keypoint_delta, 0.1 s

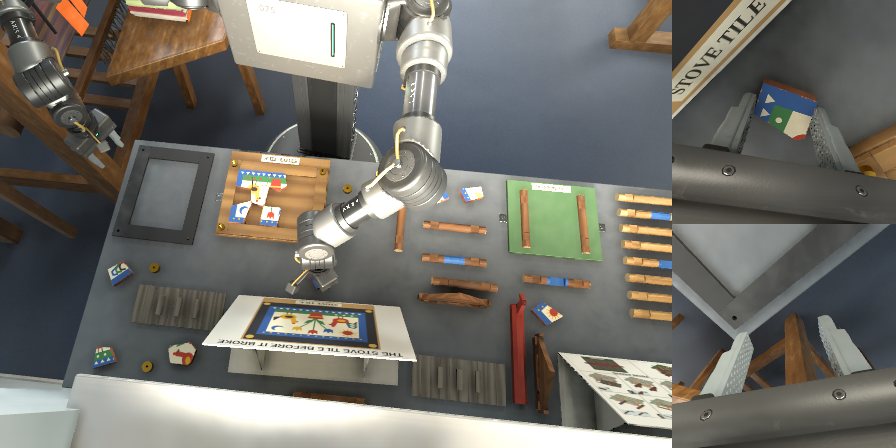R -592 1057 595, 0 100 0, -53 0 -85, 64. L -34 1158 288, 0 100 0, -54 0 84, 53. Base. Camera 1179, 1 94 35, 100 -1 0

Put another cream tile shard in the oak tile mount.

R500500500500500500500500500 L500478501504500491495500508 B500500500
